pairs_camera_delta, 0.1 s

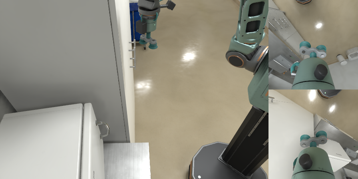R 50 -164 680, 2 72 70, 70 48 -52, 40. L 549 331 174, 4 71 70, 71 48 -52, 40. Camera 844, -4 -71 -71

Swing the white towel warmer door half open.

R: position x=+1 y=+31 z=+1 rotation rx=-1.8 ry=-1.8 rz=+4.1 | L: position x=+0 y=+1 z=+0
